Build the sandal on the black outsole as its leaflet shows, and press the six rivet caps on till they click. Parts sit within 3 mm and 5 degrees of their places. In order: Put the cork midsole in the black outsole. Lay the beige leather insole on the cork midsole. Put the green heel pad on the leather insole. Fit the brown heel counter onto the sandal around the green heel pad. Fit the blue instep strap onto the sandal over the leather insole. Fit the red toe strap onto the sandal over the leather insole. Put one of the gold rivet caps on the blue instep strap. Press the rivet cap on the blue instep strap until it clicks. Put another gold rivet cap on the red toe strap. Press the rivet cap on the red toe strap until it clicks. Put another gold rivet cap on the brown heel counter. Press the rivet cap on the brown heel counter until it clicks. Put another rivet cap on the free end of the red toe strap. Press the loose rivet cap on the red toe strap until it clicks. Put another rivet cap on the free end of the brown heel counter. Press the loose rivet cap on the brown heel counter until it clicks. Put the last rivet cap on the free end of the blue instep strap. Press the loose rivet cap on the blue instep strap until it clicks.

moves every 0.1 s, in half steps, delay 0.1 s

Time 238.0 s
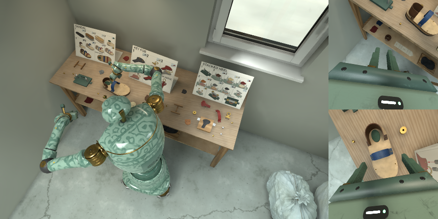C562 R395861520468592522556499583099e482822501 L326857440496571571600503503021e321826330

R525412500518510527500
R527412501521510526500
R529410502521512526500
R528410503523512527500
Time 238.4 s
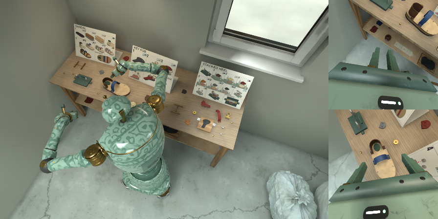C562 R400843521453580538563499578099e495818500 L326857440496571571600503503021e321826330

R527410503523512527500
R527408501523512525500
R527414501522510522500
R519444500514506515500
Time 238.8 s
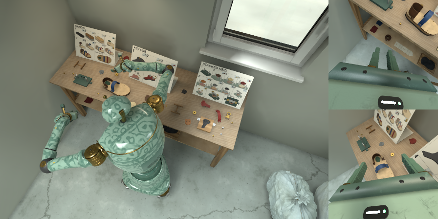C562 R407822521443560556570500571099e506813498 L326857440496571571600503503021e321826330

hold
hold
hold
hold
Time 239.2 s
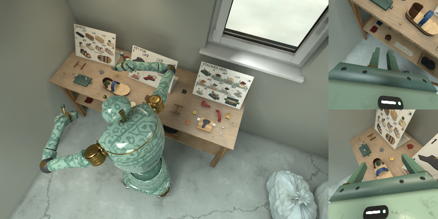C562 R408819521442557558571500571099e507813498 L326857440496571571600503503021e321826330

hold
B499499497
B496496488
B491493474
B485489460
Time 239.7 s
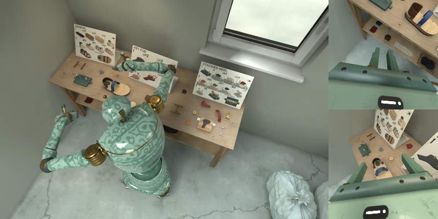C562 R410819522443558559572500570099e510813497 L327858441497571571600502502021e321826331

B481486448
B477483438
B475481430
B473480425
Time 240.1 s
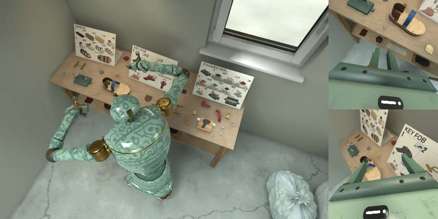C562 R448819525454558567582500557099e547813482 L352858460509571570599502485021e330826355

B472479423
B471479423
B473480426
B475482432
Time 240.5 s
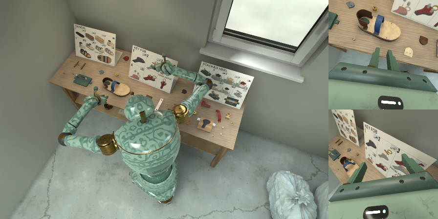C562 R498819520470557576593500537099e584813455 L391857477524571566593503463021e345826381

B478484441
B482487452
B487490464
B492494477
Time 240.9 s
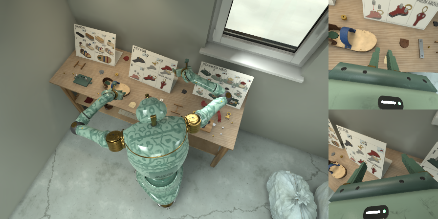C562 R530819509481557580597500523099e602813437 L417857484534571562586503450021e355826393

B497497489
B499496491
B498491481
B495485466
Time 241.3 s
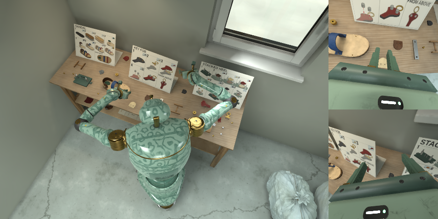C562 R540819506485557581598500518099e609813430 L426858485537571560584503446021e360826397

B493480452
B491475442
B490472434
B489469427
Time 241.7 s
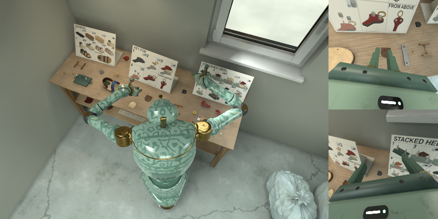C562 R567819497496557582600500505099e626813413 L452857491545571555576502435021e375826412

B488468423
B488467423
B488468425
B489470429
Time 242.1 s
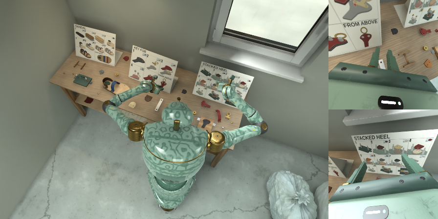C562 R616819470516557580598500481099e655813369 L503857493556571543558503419021e413826437

B490473436
B492477446
B494482458
B496487471
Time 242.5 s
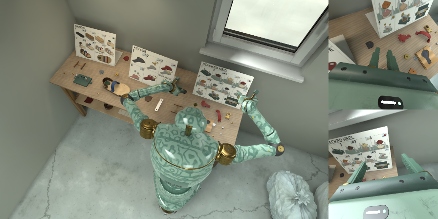C562 R644819446528557577594500465099e664813346 L536857486562571533544503410021e434826445

B498493484
R497498501
hold
hold
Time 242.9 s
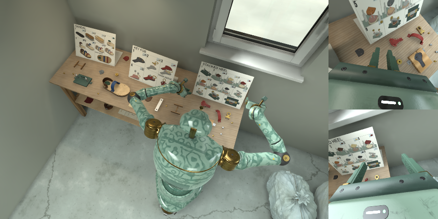C562 R653819437533557575592500460099e667813335 L547857483564571530539503408021e443826447

hold
hold
L503500497
L520504492498504499500
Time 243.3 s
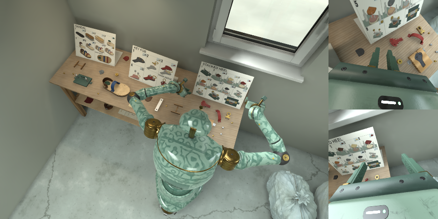C562 R653819437533557575592500460099e667813336 L547857483564571530539503408021e443826447

L551512481496508499500
L585520468497512497500e566516525
L612526452497518497500e590516529
L628526436497522497500e607516528
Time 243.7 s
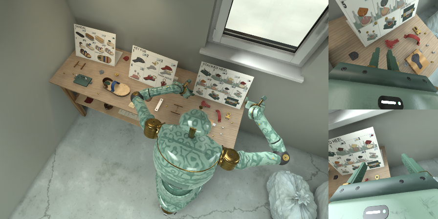C562 R653819437533557575592500460099e667813336 L560861479567570523533500406021e455829452

L637526420496524499500e619516522
L634526411498524499500e623512512
L623520407502522501500e615506504
L602516412503520499500e601502496
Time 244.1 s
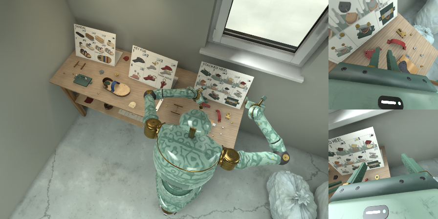C562 R653819437533557575592500460099e667813336 L588867463570571510517498401021e480831455

L575510429503516499500e577500492
L547506455502512501500
L520502477
hold
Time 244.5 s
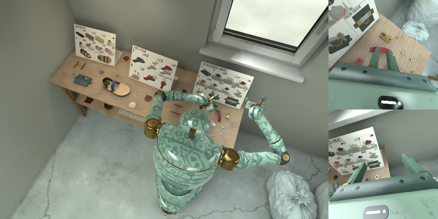C562 R653819437533557575592500460099e667812336 L601869451570571505507500400021e491831454

hold
hold
L501522498501500498540
L501546498501500498540
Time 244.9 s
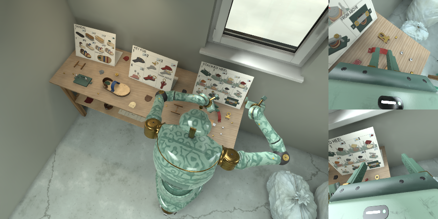C562 R653819437533557575592500460099e667813336 L602869450570571504506500400021e492831454

L499560497500500500540
L499556497500500500540
L499534497500500500540
L498510499500500500511
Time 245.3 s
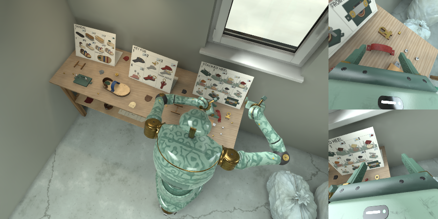C562 R653819437533557575592500460099e667813336 L602881450571571504506500400103e492838452

hold
hold
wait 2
L515522501501498498500
L529544502
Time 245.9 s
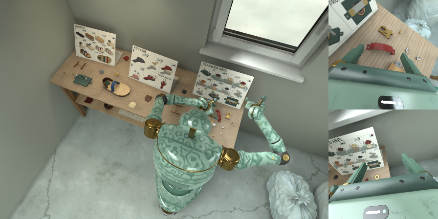C562 R653819437533557575592500460099e667813336 L602882450571571504506500400104e493839451

L531548502
L527538503503500499500
L521530501
L517524500
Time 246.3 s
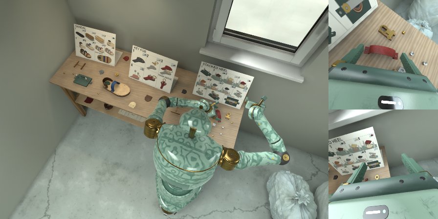C562 R653819437533557575592500460099e667813336 L608890451571570505507500400104e498843448

L511514499
hold
hold
hold
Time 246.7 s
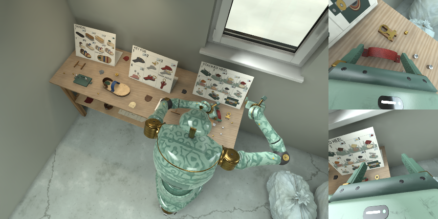C562 R653819437533557575592500460099e667813336 L610894451571570505507501400104e500844446

L498498499500500500460
L498498499500500500460
L500498500500500500460
L500498500500500500490
L501498498500500500490
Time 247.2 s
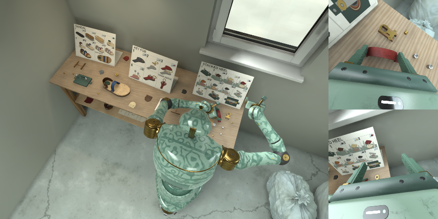C562 R653819437533557575592500460099e667813336 L610894451571570505507501400085e500844446

L498500499500500500490
hold
hold
L501498498
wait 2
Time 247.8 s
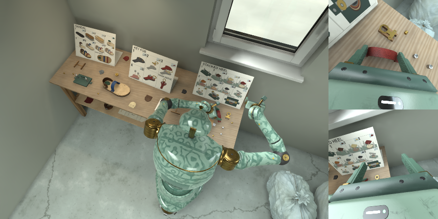C562 R653819437533557575592500460099e667813336 L610894451571570505507501400085e500844446

hold
L500488500
L497474501500498500500
L490462505500496500500
L477456507500492500500
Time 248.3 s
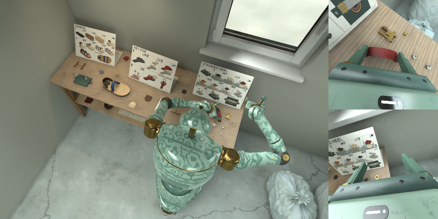C562 R653819437533557575592500460099e667813336 L610890451571570506508501400085e499842447

L445460519500480500500
L416468530500468500500
L401472536500462500500
L399474535500460500500e417510501
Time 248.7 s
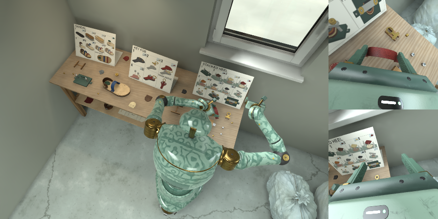C562 R653819437533557575592500460099e667813336 L600883455570570515521501402085e490841450

L399476535500460500500e420510498
L399476535500460500500e425502497
L399478535499460502500e428496494
L397480536499460502500
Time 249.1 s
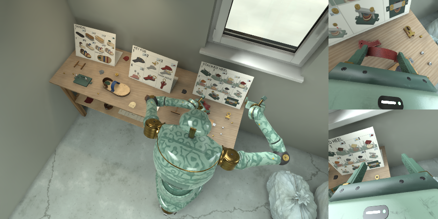C562 R653819437533557575592500460099e667813336 L576877463562569536551500414085e469842450

L395486534499460502500
L395490534499460502500
L395492534501460503500
L395494534501460503500
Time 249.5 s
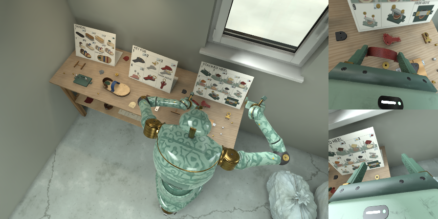C562 R653819437533557575592500460099e667813335 L554874470549570552573500431085e454840447

L393498533499460502500
L393502533500460500500
L393502533500460500500
L394502531499460502500
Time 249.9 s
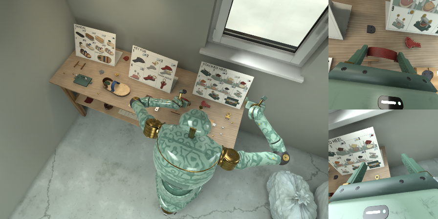C562 R653819437533557575592500460099e667812335 L535874476535570562587500451085e444838444

L392502531499460502500
L392502531499460502500
L393500529499460502500
L393500529499460502500
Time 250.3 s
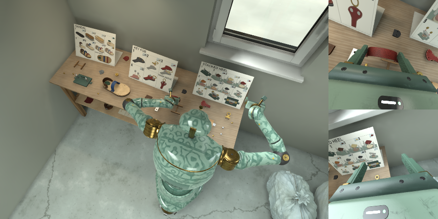C562 R653819437533557575592500460099e667812335 L513874482516570570598500478085e432833438

L393500529499460502500
L394502527499460502500
L395500528500462500500
L395500528500462500500
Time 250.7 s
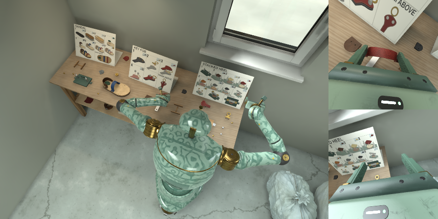C562 R653819437533557575592500460099e667812335 L491874488495570571600500507085e424827432

L394502525499462502500
L394502525501460503500
L394504525499460502500
L395506523500462500500
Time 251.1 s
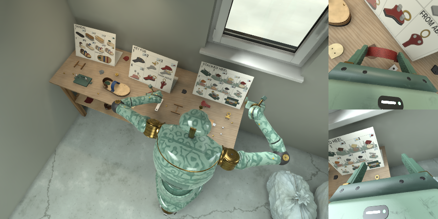C562 R653819437533557575592500460099e667812335 L466874494474570566593500537085e417819427

L395508523500462500500
L395508523499460502500
L397510522499460502500
L397512522502462501500
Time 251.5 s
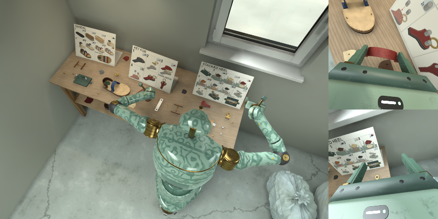C562 R652819437533557575592500460099e667812335 L446876498458571557581500559085e415817425

L397512522502462501500
L397512522499462502500
L400512521499462502500
L407512519500464500500
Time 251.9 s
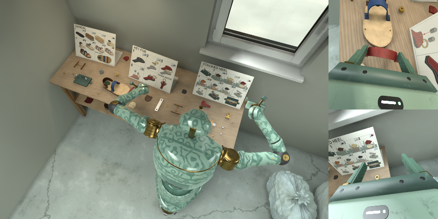C562 R652819437533557575592500460099e667812335 L424879503444571543561500579085e415817425

L441506512500476500500
hold
L498498499
hold
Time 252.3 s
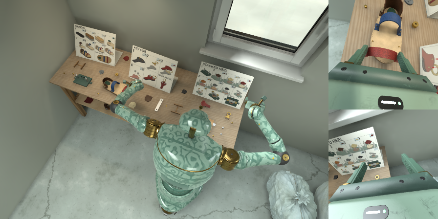C562 R652819437533557575592500460099e667812336 L411880506437571532546500589085e416819426

L497500503
L479504518
L461506533e510502514
L454508541e514506515
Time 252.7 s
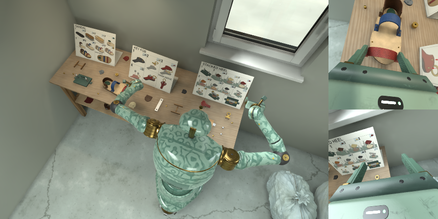C562 R653819437533557575592500460099e667813336 L408881508437571532546500589085e418820428

L457508538501502498500
L471514522
L486514510
L497514501
